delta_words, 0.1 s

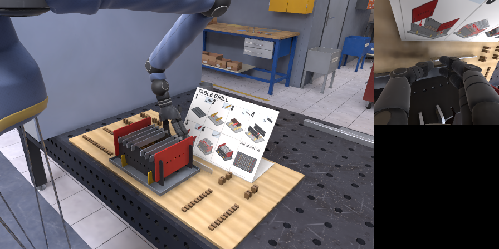R -29 648 1136, 30 91 -28, 66 -41 -62, 12, tips 0 -18 176, 15 16 179, -15 17 178. Base. Camera 725, 1 44 90, 100 -2 0

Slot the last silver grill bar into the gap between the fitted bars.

R left 1 down 7 open 1t500500500i500500500m500499500 B500500500
